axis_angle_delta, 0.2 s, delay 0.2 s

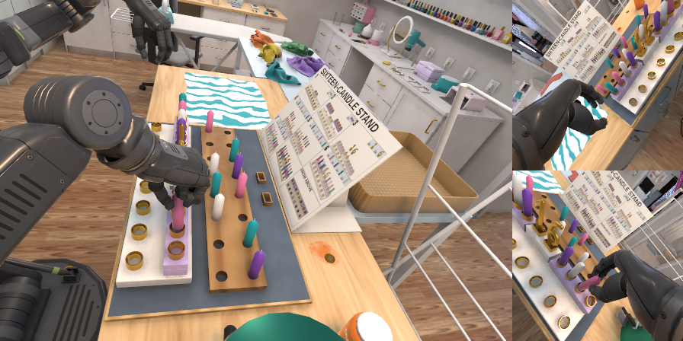R 491 -175 156, 4 4 -100, 91 42 5, 12, tips 15 33 124, 24 61 126, 7 59 125, -10 43 56, -22 42 51. L 406 293 217, 0 0 -100, -91 42 0, 28, tips 15 -25 125, 24 -68 126, 6 -68 125, -10 -41 66, -21 -40 59. Base. Camera 492 -510 508, 26 74 -62, 96 -17 20

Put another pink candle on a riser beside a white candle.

right position: 0.0 0.0 -1.4; rotation: 0.69 -0.72 0.00 0.4; gripper: 1.5; thumb: 0.0 -0.2 0.0; index: 0.0 0.2 0.0; middle: 0.0 0.2 0.0; ring: 0.0 0.0 0.0; little: 0.1 -0.1 0.1
left position: 0.0 0.0 0.0; gripper: 2.9; thumb: 0.0 -0.1 0.0; index: 0.0 0.0 0.0; middle: 0.0 0.0 0.0; ring: 0.0 0.0 -0.1; little: 0.0 0.0 0.0
base: 0.0 0.0 0.0
